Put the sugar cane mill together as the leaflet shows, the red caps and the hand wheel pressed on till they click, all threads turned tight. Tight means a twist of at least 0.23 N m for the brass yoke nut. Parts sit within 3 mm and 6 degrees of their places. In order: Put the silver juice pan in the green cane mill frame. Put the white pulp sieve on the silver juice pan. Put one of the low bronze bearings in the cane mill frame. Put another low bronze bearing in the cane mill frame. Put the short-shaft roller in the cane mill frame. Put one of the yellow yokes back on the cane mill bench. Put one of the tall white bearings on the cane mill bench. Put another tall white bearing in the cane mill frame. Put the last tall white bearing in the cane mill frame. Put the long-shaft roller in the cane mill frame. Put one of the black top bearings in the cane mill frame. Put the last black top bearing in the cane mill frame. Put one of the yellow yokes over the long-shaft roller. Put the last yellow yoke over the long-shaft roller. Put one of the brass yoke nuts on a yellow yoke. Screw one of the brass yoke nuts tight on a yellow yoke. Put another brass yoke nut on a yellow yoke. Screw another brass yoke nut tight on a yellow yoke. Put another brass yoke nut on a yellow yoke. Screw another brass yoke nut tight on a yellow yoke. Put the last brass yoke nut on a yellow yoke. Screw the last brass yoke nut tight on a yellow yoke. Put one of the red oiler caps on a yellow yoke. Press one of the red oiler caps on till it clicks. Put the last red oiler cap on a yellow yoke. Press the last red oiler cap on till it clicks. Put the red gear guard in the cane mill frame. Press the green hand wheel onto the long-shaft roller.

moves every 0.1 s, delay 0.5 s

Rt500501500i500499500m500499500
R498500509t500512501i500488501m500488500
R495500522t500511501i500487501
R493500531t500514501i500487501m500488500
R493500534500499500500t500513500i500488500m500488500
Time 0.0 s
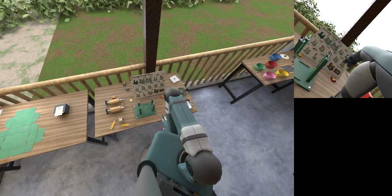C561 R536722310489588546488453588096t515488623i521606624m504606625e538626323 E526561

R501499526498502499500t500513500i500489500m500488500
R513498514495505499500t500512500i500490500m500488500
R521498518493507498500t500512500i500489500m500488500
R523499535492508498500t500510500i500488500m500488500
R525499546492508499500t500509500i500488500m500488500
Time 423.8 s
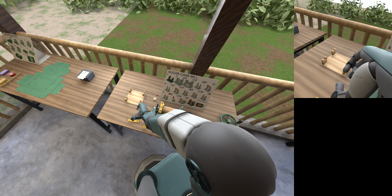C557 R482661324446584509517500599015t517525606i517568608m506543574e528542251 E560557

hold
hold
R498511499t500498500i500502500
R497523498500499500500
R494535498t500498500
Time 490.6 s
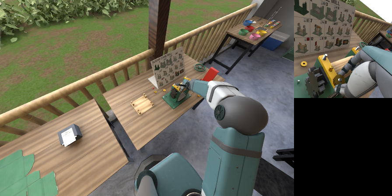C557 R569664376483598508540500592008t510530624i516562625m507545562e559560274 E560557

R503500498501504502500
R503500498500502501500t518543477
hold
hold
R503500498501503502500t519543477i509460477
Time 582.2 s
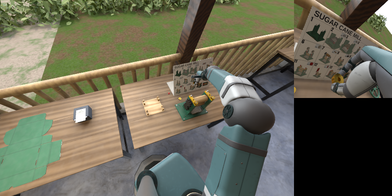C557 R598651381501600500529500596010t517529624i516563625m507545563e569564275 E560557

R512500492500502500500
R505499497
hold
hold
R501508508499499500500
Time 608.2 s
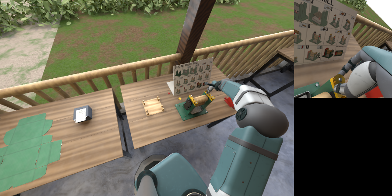C557 R623664372491599506556500583008t511530624i516562625m507545562e580569274 E560557

R502500499501502501500
Rt513543477
hold
hold
R502500499502504502500
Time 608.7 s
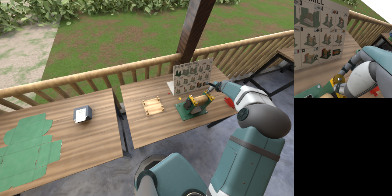C557 R624664372485598512566500575009t512530624i516562625m507545562e581569273 E560557

R502500498505509505500
R503500497506511506500
R503500498506510505500t514543477i508460477
R502500498504506503500
hold
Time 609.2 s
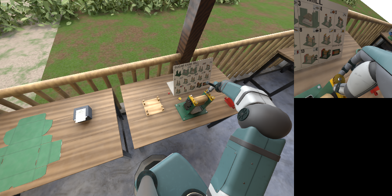C557 R624664372485598513567500574009t512530624i516562625m507545562e581569273 E560557

hold
hold
hold
R503500498
hold
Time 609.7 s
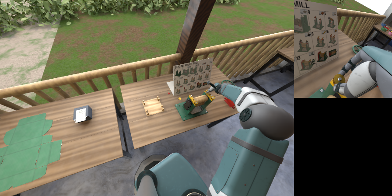C557 R624664372480595524577500564009t512530624i516563625m507545562e581567272 E560557

Rt515543477i509461478
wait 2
R503500498503505503500
R503500497506509505500
R503500496508511506500
R503500496508510506500
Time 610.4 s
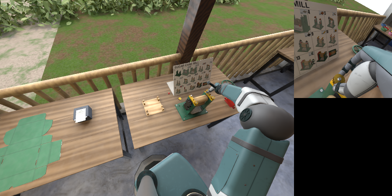C557 R624664372480595524576500564009t514530624i515562625m507545562e581567272 E560557

R503500497505506504500
hold
hold
hold
hold
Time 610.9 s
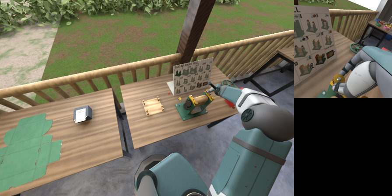C557 R624664371478592533582500557009t515529624i515563625m507545562e581566271 E560557

hold
R504500497
hold
R504500497500501501500
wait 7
Rt508524492i504478492
Rt499500500i500499500
Rt500498500i500502500
Rt500496500i499504500
Rt500491499i499510499m500499503
Ri500510500m500499507
Rt500495500i500505500m500498507
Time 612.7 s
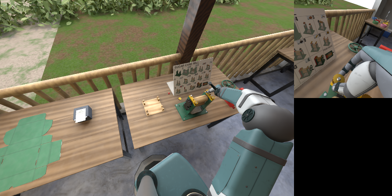C557 R624664371477590538585500553009t515529624i515563625m507545562e581566271 E560557

Rt501500500m499499507
R500499500m499500505
Rm499501504
hold
hold
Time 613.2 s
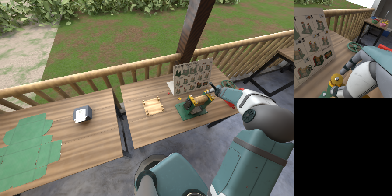C557 R625664371477590538586500552022t515521624i515572625m507544565e581566271 E560557

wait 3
R500500500
R499500501
R498500501
hold
R499500500
hold
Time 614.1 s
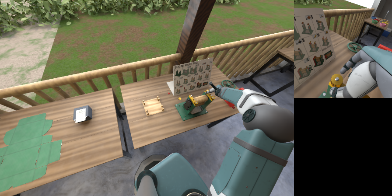C557 R625664371477590538586500552023t515521624i515573625m506544574e581566271 E560557

hold
R500489500
R500478500500499499500
R500476500499496496500
R500480500498493493500
R499488501497490490500
R498495501496488488500
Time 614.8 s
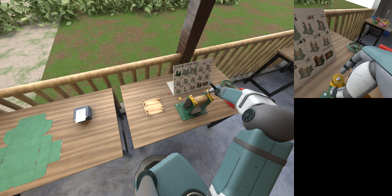C557 R624664371476589538585500552023t515521624i515573625m506544574e581566271 E560557

R498498501496487487500
R499498501496487487500
R499498501496487487500
R498498501496487487500
R498498501496487487500
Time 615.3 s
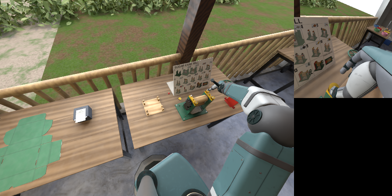C557 R624655371482592534580494560023t515521624i515573625m506544574e579561268 E560557

R498498501496487487500
R498498500496487487500
R498499500496488487500
R498499500496488486500
R498499500496487486500
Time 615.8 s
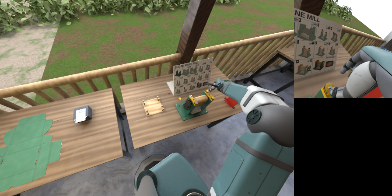C557 R624654371498597524559482579023t515521624i515573625m506544574e578560268 E560557

R498499500496488486500
R498499500496488486500
R498499500496488486500
R498499500496488486500
R498499500496488486500
